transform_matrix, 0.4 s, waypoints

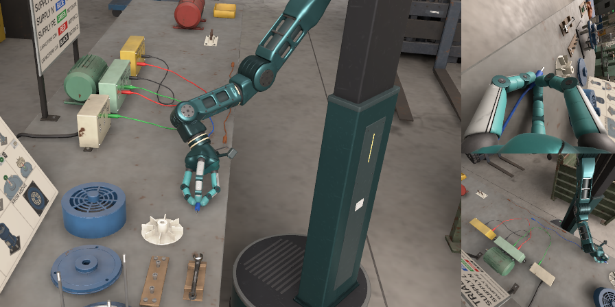R -8 574 17, -55 64 -53, 48 77 42, 3, tips 0 -14 151, 3 2 146, -12 7 151. Base. Camera -839 1387 815, 58 -65 -49, -72 -69 5
matrix: -0.680 0.482 -0.553 -0.008 0.022 0.767 0.642 0.574 0.733 0.424 -0.532 0.017; gripper: 0.003; thumb: 0.000 -0.014 0.151; index: 0.003 0.002 0.146; middle: -0.012 0.007 0.151
base: 0.000 0.000 0.000

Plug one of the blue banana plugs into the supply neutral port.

matrix: -0.680 0.483 -0.552 -0.003 0.026 0.768 0.639 0.577 0.732 0.420 -0.535 0.029; gripper: 0.000; thumb: 0.000 -0.004 0.146; index: 0.001 0.001 0.145; middle: 0.002 -0.001 0.144
